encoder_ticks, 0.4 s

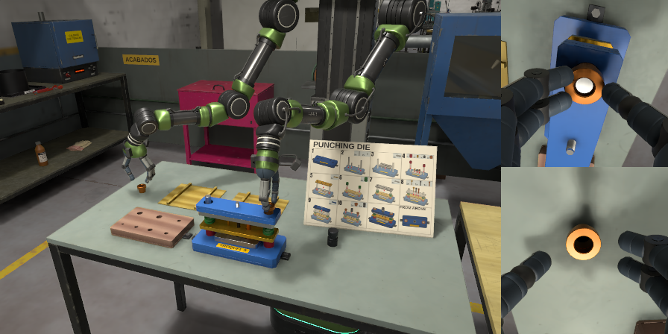R joints 37 27 67 -27 -68 -132, 533 -611 942, -1 4 -100, -17 98 4, 54, tips 0 -36 145, 12 35 147, -12 35 147. L joints -22 41 63 -19 -74 -147, 703 -5 1055, -8 -1 -100, 98 17 -8, 23, tips 0 23 146, 12 -17 147, -12 -17 147. Torso joints 755. Base. Camera 1512 340 1540, -82 -40 -40, -43 90 -2
2465,2360,2809,1740,1278,543,54,0,-36,145,12,35,147,-12,35,147,1794,2512,2769,1834,1209,371,23,0,23,146,12,-17,147,-12,-17,147,755,0,0,2048

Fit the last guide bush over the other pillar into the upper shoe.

2463,2363,2804,1739,1279,545,54,0,-36,145,12,35,147,-12,36,147,1794,2503,2747,1828,1241,382,1,0,7,140,12,-4,143,-12,-7,143,754,0,0,2048
